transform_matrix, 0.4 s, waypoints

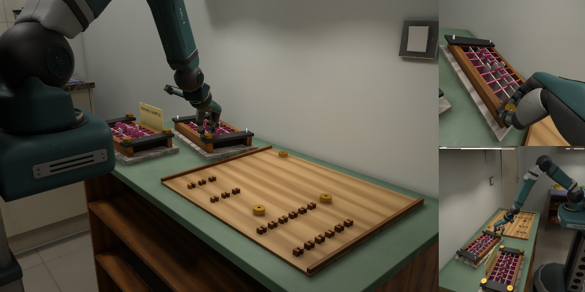R 589 227 897, 1 18 -98, 99 14 4, 7, tips 19 31 124, 16 62 125, 7 45 63. Base. Camera -124 -663 1254, 61 72 -33, 76 -65 -1
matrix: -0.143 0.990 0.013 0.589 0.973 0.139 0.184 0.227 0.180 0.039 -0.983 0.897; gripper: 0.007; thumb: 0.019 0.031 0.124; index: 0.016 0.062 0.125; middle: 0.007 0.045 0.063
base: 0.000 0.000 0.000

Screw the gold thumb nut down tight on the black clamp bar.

matrix: -0.143 0.990 0.014 0.588 0.973 0.138 0.183 0.227 0.179 0.040 -0.983 0.897; gripper: 0.000; thumb: 0.018 0.036 0.122; index: 0.016 0.058 0.123
